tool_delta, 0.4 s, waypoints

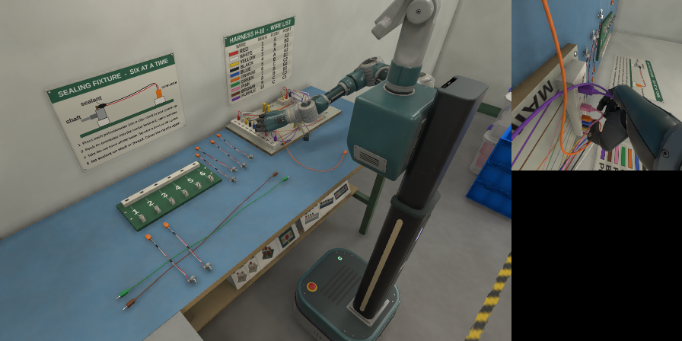R 12 741 1156, -60 49 63, -75 -7 -66, 9, tips 18 30 107, 18 64 108, 6 43 73, -10 40 64, -21 39 59. Base. Camera 1608, -1 65 76, 100 1 0

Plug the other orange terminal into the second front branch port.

R498500496500500500499t500501500i499499500m500500502r500500502l500500501 B500500500
